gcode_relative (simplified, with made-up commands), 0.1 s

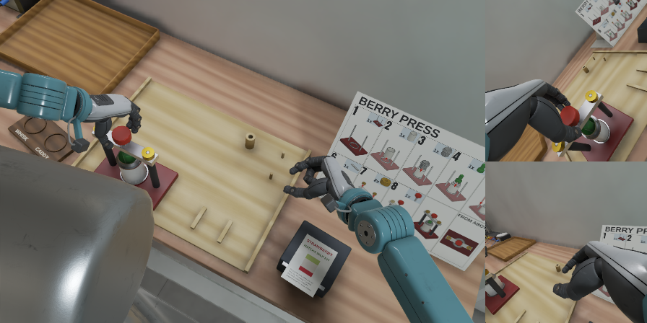R 468 -101 225, -15 73 -67, 98 19 0, 15, tips 15 25 125, 15 68 126, 7 44 74. L 391 262 200, -1 0 -100, -97 25 1, 45, tips 15 -17 125, 21 -77 126, 4 -77 125. Camera 50 -179 960, 47 21 -86, 49 -87 5

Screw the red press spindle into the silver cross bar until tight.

T1 G91 G1 X0.0 Y0.0 Z0.0 A0.0 B0.0 C0.0 S15.6
T2 G91 G1 X-0.2 Y-0.5 Z-0.2 A0.0 B0.1 C11.1 S45.2
